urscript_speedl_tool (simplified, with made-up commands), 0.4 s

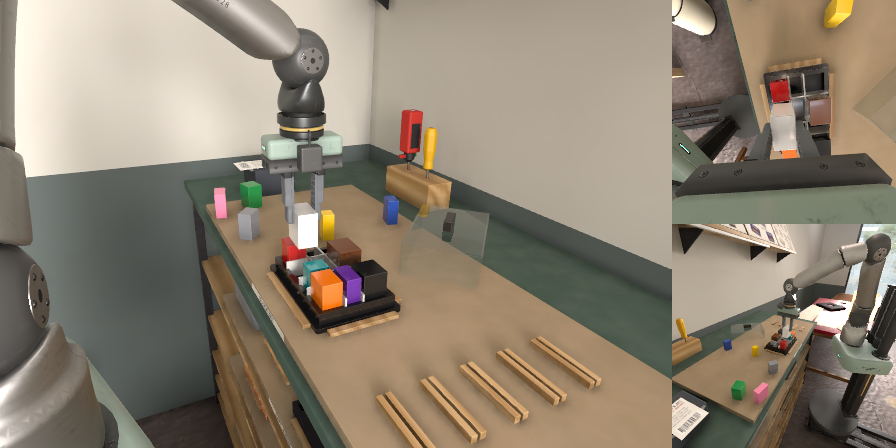R -48 254 641, 0 100 0, 93 0 38, 31. Base. Camera 401, 1 39 92, 100 -1 0

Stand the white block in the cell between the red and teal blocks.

speedl(in_tool([-0.013, 0.001, 0.018, 0.00, 0.01, -0.12]), a=5)
rq_move(255)
set_base([0.000, 0.000, 0.000])
